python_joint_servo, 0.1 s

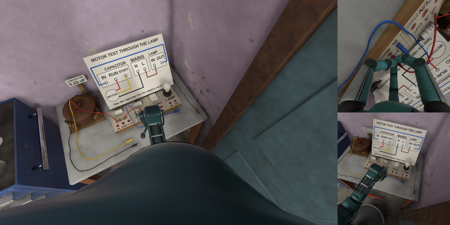R joints -17 6 97 2 -93 -27, 499 180 62, 57 51 -64, 44 48 76, 0, tips 0 0 145, 10 6 150, -10 6 150. Torso joints 741. Camera 95 5 818, 49 4 -87, 8 -100 0
arm.servo_j([-0.294, 0.103, 1.694, 0.033, -1.621, -0.476])
arm.gripper.move(0.000)
arm.move_thumb(0.000, 0.000, 0.145)
arm.move_index(0.010, 0.006, 0.150)
arm.move_middle(-0.010, 0.006, 0.150)
torso.move(0.741)

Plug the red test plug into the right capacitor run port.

arm.servo_j([-0.294, 0.105, 1.679, 0.032, -1.616, -0.475])
arm.gripper.move(0.011)
arm.move_thumb(0.000, 0.008, 0.140)
arm.move_index(-0.016, -0.008, 0.130)
arm.move_middle(0.015, -0.009, 0.131)
